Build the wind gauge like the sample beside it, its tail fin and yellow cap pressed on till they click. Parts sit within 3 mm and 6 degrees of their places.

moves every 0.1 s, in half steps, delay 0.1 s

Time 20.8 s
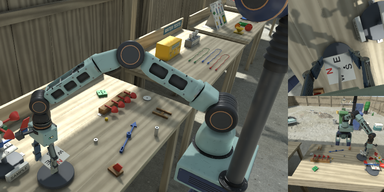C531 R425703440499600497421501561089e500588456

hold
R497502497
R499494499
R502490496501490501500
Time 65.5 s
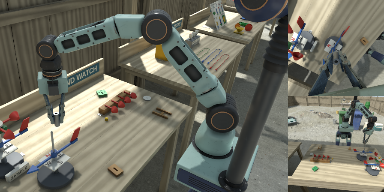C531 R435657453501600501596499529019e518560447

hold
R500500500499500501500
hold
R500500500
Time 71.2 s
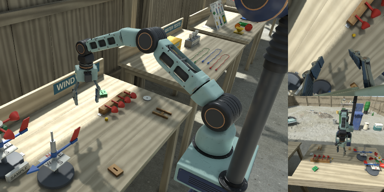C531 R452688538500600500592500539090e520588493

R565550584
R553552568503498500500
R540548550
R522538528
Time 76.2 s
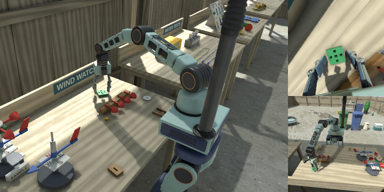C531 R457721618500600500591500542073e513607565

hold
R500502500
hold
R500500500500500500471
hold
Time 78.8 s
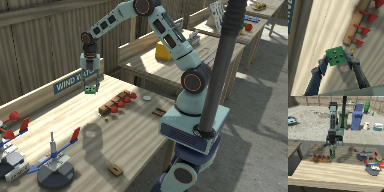C531 R448684559500600501600500508055e513561529

R480462378499524499500
R480464378499524499500
R480464378499526501500
R481466377499526501500
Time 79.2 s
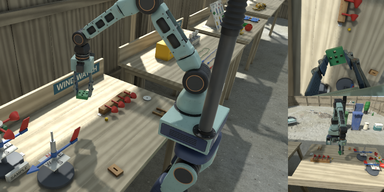C531 R444675532500600500599500488055e515555514

R481466377499524499500
R479468377499522499500
R480470378500522500500
R480472376499522501500
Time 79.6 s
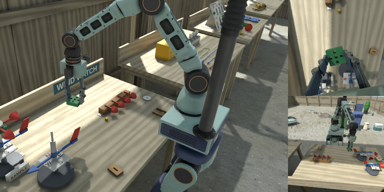C531 R440668505500600500595500470055e516552500

R481474377499520501500
R481476377497518500500
R481480383499516499500
R483486397499512501500
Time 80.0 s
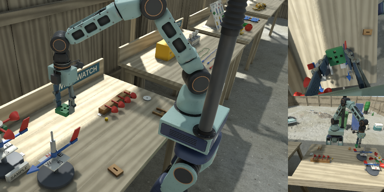C531 R436662478500600500590500455055e515553489

R486494418499508501500
R492498449499506501500
R495506470
hold
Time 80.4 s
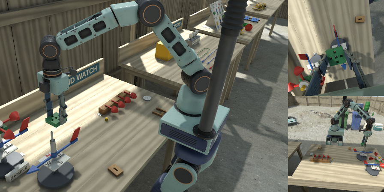C531 R433660459500600500586500449055e512557480

R500502497
R500500500
hold
R499500499
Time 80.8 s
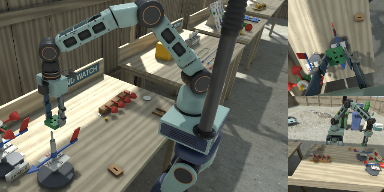C531 R433660458500600500586500449055e512557480

R498500486
R496500471
R494502463500502500500
R495504464
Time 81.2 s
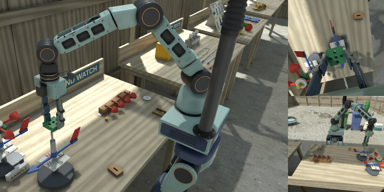C531 R432661453500600500586500448055e511558478

R496510477
R499518490
R500520497
R500518500
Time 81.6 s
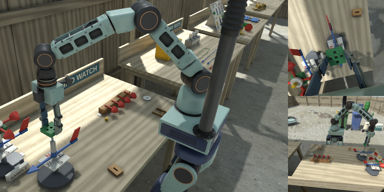C531 R432664449500600500585500448055e510560475

R500510500
hold
hold
R500512500
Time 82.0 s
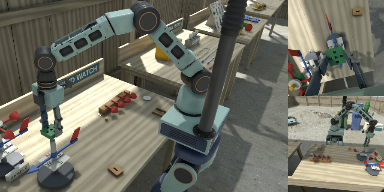C531 R432665449500600500585500448055e509561475

R500526500
R500536500
R500536500
R500526500
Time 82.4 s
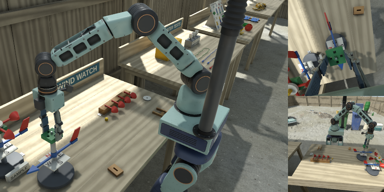C531 R432671449500600500585500448055e507563475

R500518500
hold
hold
hold
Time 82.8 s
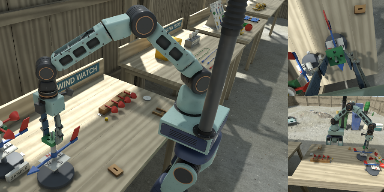C531 R432674449500600500585500448055e506564474

R500502500500500500519
hold
hold
hold
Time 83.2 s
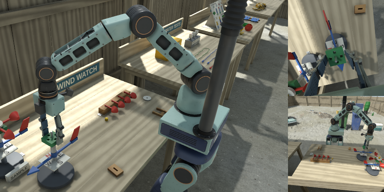C531 R432675449500600500585500448070e506564474

R500496500
R500484500e502494509
R500472503
R504468513500502500500
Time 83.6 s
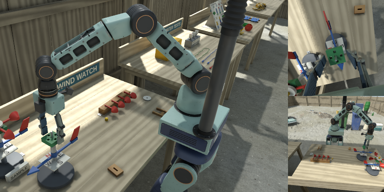C531 R432672449500600500585500448074e507564475

R510470526500506500500
R518478553500512500500
R528488582500520500500
R537500604500530500500
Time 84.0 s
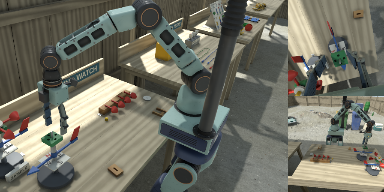C531 R435667458499600500582501442074e510559478

R540508617500538500494
R543516620500542500500
R541520621501544499487
R543524620501548499500
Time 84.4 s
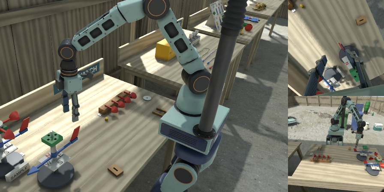C531 R444669483499600500561501421066e517551487

R541526618501550501494
R541528618501552501500
R541530618501552501500
R540534617500550500500
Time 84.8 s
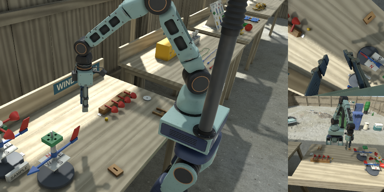C531 R453675510498600501526501404056e520549494

R539536616499550501500
R539540618500550503500
R540540614501548501500e484516549
R539544613501546501500
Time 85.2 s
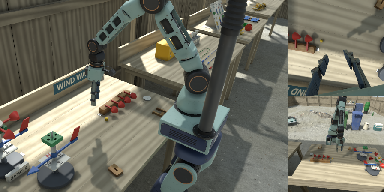C531 R461683536497600501488500401056e518550503

R539548613501542501500
R537552604501536501500
R534556598501532501500
R527556578501522501500
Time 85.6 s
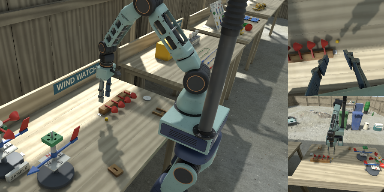C531 R470694560497600502458500409056e513557516

R520552555500514500500
R511540530500508500500
R504526513
R500512503
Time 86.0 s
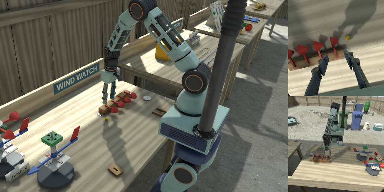C531 R473705570497600501449500414056e509565526

R500504500501500501500
hold
hold
hold
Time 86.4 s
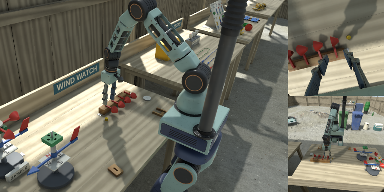C531 R473706570496600502449500414056e508565527

hold
R504512499500500500496
R507524499500502500472
R504534499
R503538497500502500479
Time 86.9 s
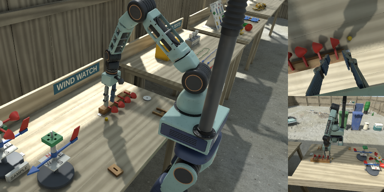C531 R474709570496600502449500414040e507567528

R503532500
R501518501
R500508500
hold
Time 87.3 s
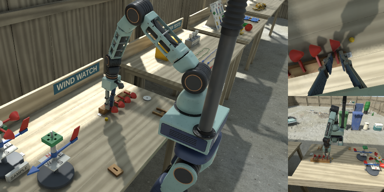C531 R475715570496600502448500415025e505571530

R499500499500500500490
R499500499500500500490
R500500500500500500481
hold
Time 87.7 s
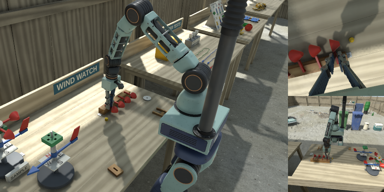C531 R475715570496600502448500415015e505571530

hold
hold
hold
hold
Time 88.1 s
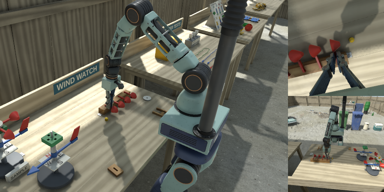C531 R475715570496600502448500415007e505571530

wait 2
R500486500
R499470499
R496454493500498500500
R494444481500494500500e523460474
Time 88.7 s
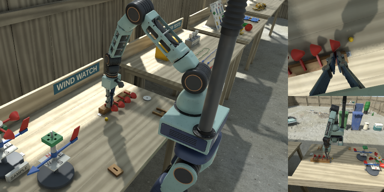C531 R475712570496600502448500415007e506569529

R487432458500486500500e528454459
R478430434500478497500e526454442
R470432409500468497500e525456432
R465436395499460496500e526458434
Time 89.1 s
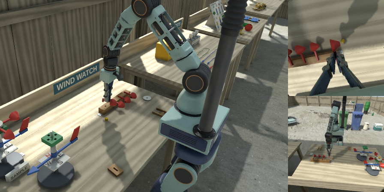C531 R471698561496600502457500410007e512559520

R464440387499454496500
R461446387499450499500
R460452386499446499500
R460454383497444497500
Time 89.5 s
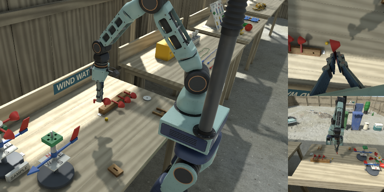C531 R464684537497600501490501400007e518551506

R460458380497444497500
R459460382499444499500
R459462382497442500500
R460464380497444500500
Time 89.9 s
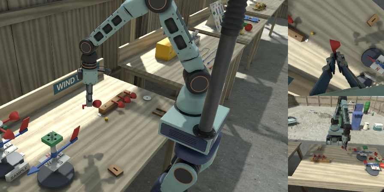C531 R455675511499600500533500406007e521548497

R459466379497448500500
R459470379497452500500
R459474382497454500500
R461478387497460500500
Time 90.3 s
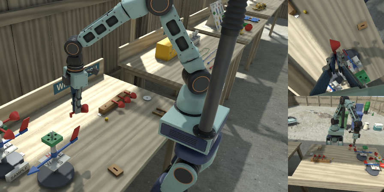C531 R446667484500600498568499427007e520549490

R467486403497470500500
R473494422499478501500
R482502449499488501500
R490506471499494501500
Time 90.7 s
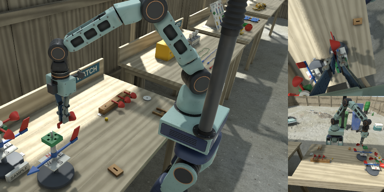C531 R439664463501600498584498446007e515554483

R496506487
hold
hold
hold
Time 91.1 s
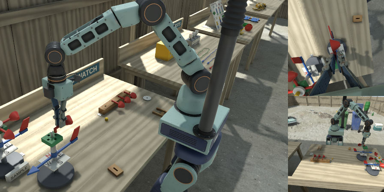C531 R438665458501600497585498448007e513556481

R499506501
R499514501
R499518501
R500514500
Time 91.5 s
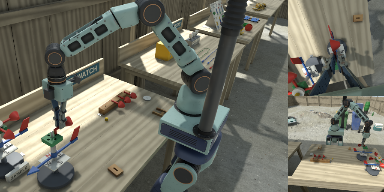C531 R437667459501600497585498448007e513556481

R500508500
hold
hold
hold
R500506500
